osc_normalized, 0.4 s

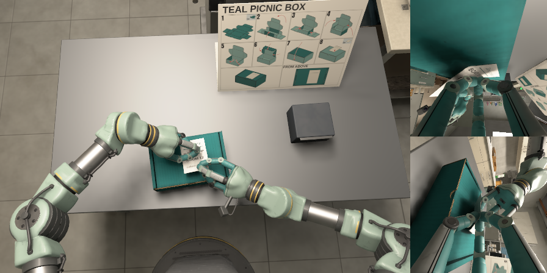R 507 -36 116, 49 83 -26, 67 -17 72, 0, tips 0 -7 147, 6 3 146, -5 5 146. L 561 -14 99, -14 -71 -69, 92 17 -36, 0, tips 0 4 145, 4 -5 146, -6 -4 146. Base. Camera 362 -37 1016, 25 -1 -97, -6 -100 0

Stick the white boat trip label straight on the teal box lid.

[0.008, 0.002, -0.003, 0.000, 0.000, 0.000, 0.97, 0.000, -0.062, 0.022, 0.076, 0.042, 0.044, -0.055, 0.052, 0.031, -0.008, 0.004, -0.047, 0.000, 0.000, 0.000, 0.79, 0.000, 0.102, 0.094, 0.113, -0.063, 0.149, -0.113, -0.064, 0.149, 0.000, 0.000, 0.000]
